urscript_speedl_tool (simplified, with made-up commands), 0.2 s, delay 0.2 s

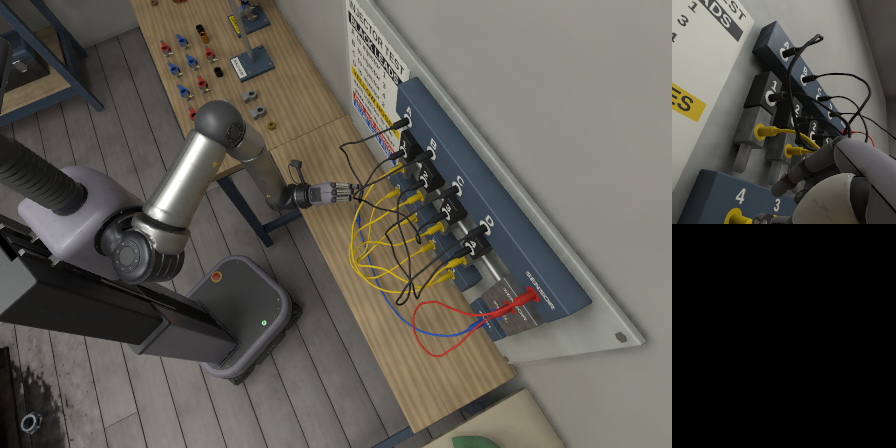R -21 846 449, 92 31 21, 38 -81 -44, 9, tips 12 24 105, 13 55 105, 5 37 62, -8 34 56. Base. Camera 1819, -8 92 38, 100 8 0

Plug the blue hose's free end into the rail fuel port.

speedl(in_tool([-0.039, -0.064, -0.003, 0.68, 0.06, 0.16]), a=5)
rq_move(224)
set_thumb([0.000, 0.000, 0.000])
set_index([0.000, 0.000, 0.000])
set_middle([0.000, 0.000, 0.000])
set_ring([0.000, 0.000, 0.000])
set_base([0.000, 0.000, 0.00])
